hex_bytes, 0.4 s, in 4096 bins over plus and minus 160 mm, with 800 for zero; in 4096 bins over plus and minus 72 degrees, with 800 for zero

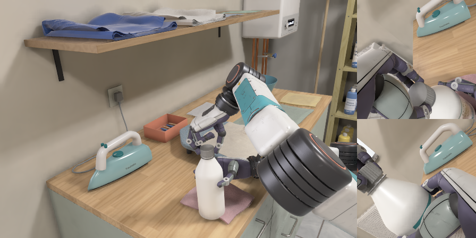R 64 485 704, -70 8 -71, -70 4 71, 72, tips 15 4 123, 21 93 122, 4 89 123, -13 89 120, -28 99 99. L 58 389 704, 3 100 -3, 97 -4 -22, 32, tips 15 -22 122, 24 -68 123, 6 -69 123, -8 -28 66, -17 -30 57. Camera 1459, -2 39 92, 100 5 0

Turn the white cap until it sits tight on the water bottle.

8008017FF8008008006598008008008008008008008008008008008008008008008118037FF7FD803CF1D278017C07D37FF8277ED8038237F18027F17F0800800800
